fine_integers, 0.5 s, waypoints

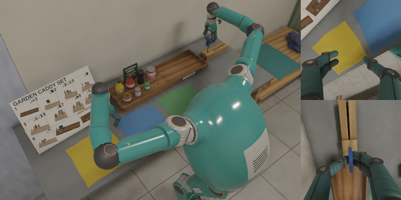R 478 -551 956, -5 -4 -100, -99 15 5, 3, tips 0 -11 145, 12 9 146, -12 9 146. L 380 372 1003, 1 -1 -100, -72 -69 0, 60, tips 0 39 146, 12 -38 146, -12 -38 147. Base. Camera -344 790 2074, 48 -47 -74, -70 -71 0
47837,-55102,95625,20132,-23290,-92,257,0,-1091,14480,1152,879,14628,-1151,873,14618,38017,37162,100343,28874,-12290,161,6042,0,3916,14557,1151,-3843,14625,-1151,-3830,14656,0,0,0

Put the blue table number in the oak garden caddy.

47890,-55036,98132,20132,-23291,-92,0,0,535,13686,1151,-255,14135,-1152,-251,14119,38016,37167,100342,28913,-12220,124,6038,0,3970,14588,1151,-3886,14646,-1151,-3850,14681,-1,-37,3
